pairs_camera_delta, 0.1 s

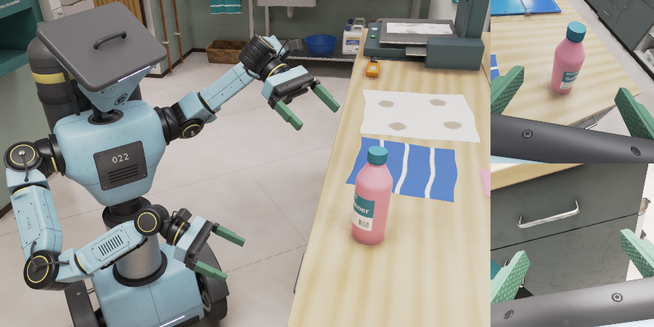R -34 220 1058, 90 42 -11, -33 52 -79, 110. L 154 -107 990, 61 71 -35, -75 38 -54, 110. Camera 858, -5 -84 -53

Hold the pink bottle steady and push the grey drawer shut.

done
